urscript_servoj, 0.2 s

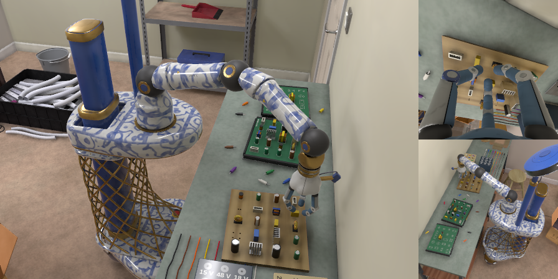R joints 10 68 -43 50 41 74 56, 618 -284 82, -1 0 -100, -17 -98 0, 23, tips 0 -19 147, 17 10 147, -17 9 147. Torso joints 536. Base. Camera 518 -1109 940, -17 78 -61, 98 22 0
servoj([0.1806, 1.1882, -0.7575, 0.8744, 0.7237, 1.2953, 0.9835])
rq_move(214)
set_thumb([0.000, -0.019, 0.147])
set_index([0.017, 0.010, 0.147])
set_middle([-0.017, 0.009, 0.147])
set_torso([0.536])
set_base([0.000, 0.000, 0.0000])

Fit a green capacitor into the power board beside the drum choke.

servoj([0.1791, 1.1873, -0.7578, 0.8763, 0.7235, 1.2945, 0.9837])
set_thumb([0.000, -0.020, 0.147])
set_index([0.017, 0.010, 0.146])
set_base([0.000, -0.042, 0.0017])
